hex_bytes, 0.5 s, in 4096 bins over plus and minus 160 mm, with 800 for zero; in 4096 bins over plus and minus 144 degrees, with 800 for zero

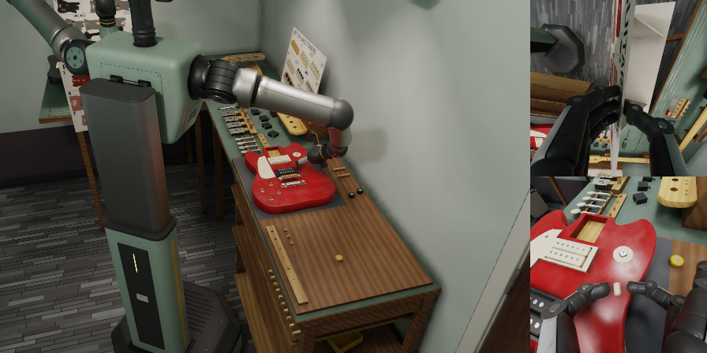R 183 1064 1595, -46 65 60, 79 0 61, 20, tips 0 -20 129, 23 103 129, 0 18 130, -23 102 129. L -599 721 1793, -3 100 7, -42 -8 91, 0, tips 0 9 144, 23 -6 146, 0 -6 146, -23 -6 145. Base. Camera 1122, 1 59 81, 100 -2 0

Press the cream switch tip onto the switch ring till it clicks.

800800800800800800F1780085B7F88008008008007A2801800800800800800800800800800FFF8008008008008008008008008008007FE80D800800800
